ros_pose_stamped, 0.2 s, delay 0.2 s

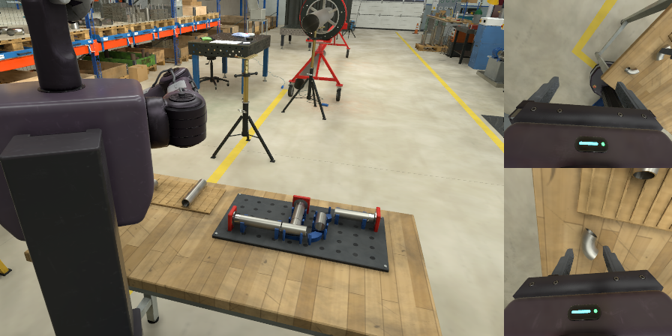R 489 -20 60, 0 0 -100, -32 -95 0, 56. L 441 328 309, 0 0 -100, 0 -100 0, 110. Base. Camera -690 -119 713, 85 -30 -44, -32 -95 3
right_pose: {position: {x: 0.4891, y: -0.0198, z: 0.0600}, orientation: {x: -0.987, y: 0.160, z: 0.001, w: 0.000}}
right_gripper: {position: 0.0563}
left_pose: {position: {x: 0.4411, y: 0.3278, z: 0.3086}, orientation: {x: 1.000, y: 0.000, z: -0.001, w: 0.000}}
left_gripper: {position: 0.1100}
base: {forward: 0.0000, left: 0.0000, turn_left: 0.000}

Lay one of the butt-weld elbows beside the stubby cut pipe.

right_pose: {position: {x: 0.4889, y: -0.0226, z: 0.0603}, orientation: {x: -0.987, y: 0.161, z: 0.000, w: 0.000}}
left_pose: {position: {x: 0.4409, y: 0.3276, z: 0.3087}, orientation: {x: 1.000, y: 0.000, z: -0.001, w: 0.000}}
base: {forward: 0.0000, left: -0.0001, turn_left: 0.000}
